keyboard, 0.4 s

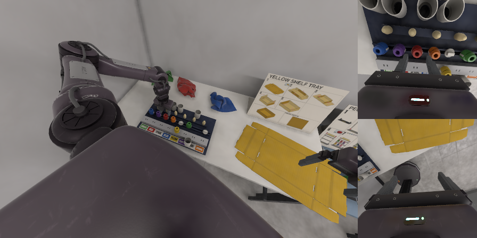R 448 404 50, 0 100 0, 72 0 -69, 110. L -93 646 468, 0 100 0, 92 0 -39, 48. Base. Head 44 57. Camera 1544, 0 84 54, 100 0 0

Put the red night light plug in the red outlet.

L> a1 f2 w1
